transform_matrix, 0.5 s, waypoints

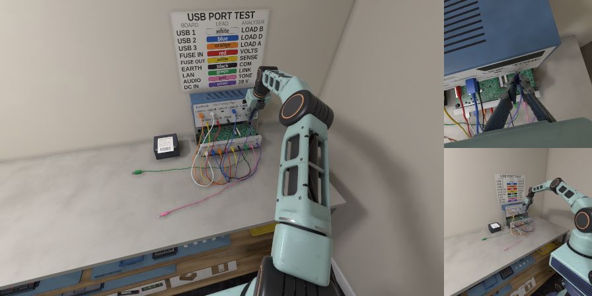R 780 -227 1019, 40 1 -92, 0 -100 -1, 9. Base. Camera 0 115 1555, 72 -18 -67, -24 -97 0
matrix: 0.917 0.003 0.400 0.780 0.001 -1.000 0.006 -0.227 0.400 -0.005 -0.917 1.019; gripper: 0.009
base: 0.000 0.000 0.000

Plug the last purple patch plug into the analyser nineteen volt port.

matrix: 0.908 0.006 0.419 0.793 0.003 -1.000 0.008 -0.228 0.420 -0.006 -0.908 1.021; gripper: 0.000
